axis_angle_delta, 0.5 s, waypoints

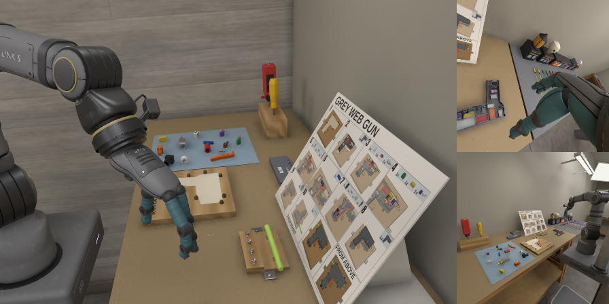R 389 -257 240, -1 1 -100, 64 -77 -2, 78, tips 13 -6 105, 18 84 106, 3 85 105. Base. Camera 444 -675 535, 6 91 -42, 99 -9 -6

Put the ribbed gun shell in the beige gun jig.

position: 1.6 0.7 -7.9; rotation: -0.02 -0.01 -1.00 60.0; gripper: 7.9; thumb: 0.0 -0.1 0.0; index: 0.0 0.2 0.0; middle: 0.0 0.1 0.0
base: 0.0 0.0 0.0
